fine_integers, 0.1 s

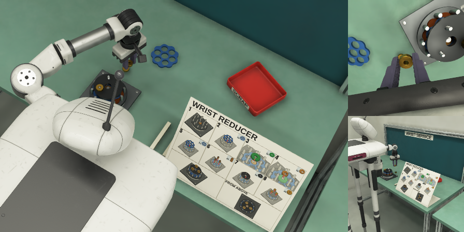R 636 197 129, -1 0 -100, -96 28 1, 24. Base. Camera -302 -385 1791, 44 18 -88, 50 -86 7
63597,19657,12948,18867,-25047,-39,2417,0,0,0

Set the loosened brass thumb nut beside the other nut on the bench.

66181,18099,11103,12440,-28800,77,16,-23,11,1
